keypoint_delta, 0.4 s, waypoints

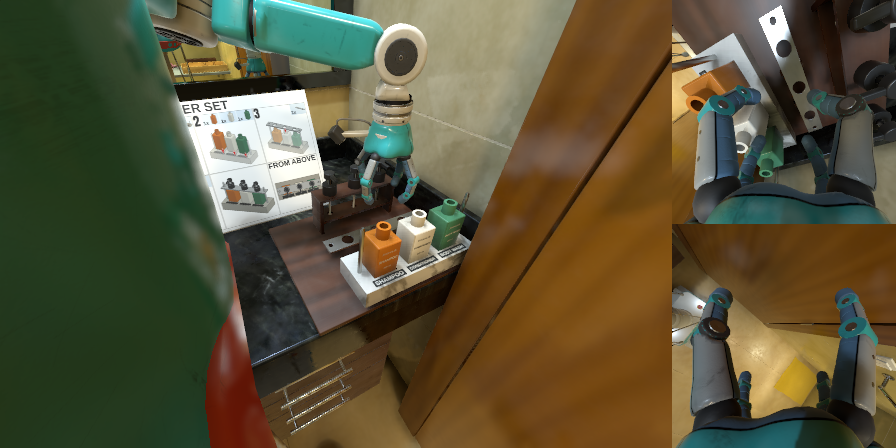R 368 -219 -372, 49 83 27, 47 1 -88, 126, tips 0 -73 123, 72 0 123, 0 72 123, -72 0 123. L 89 251 425, 1 100 1, -74 0 67, 68, tips 0 41 123, 41 0 123, 0 -41 123, -41 0 123. Base. Head 58 38. Camera 407, 0 62 79, 100 0 0

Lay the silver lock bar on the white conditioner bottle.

R500500500 L503567531479501470524499530t500500500i500500500m500500500r500500500 B500500500
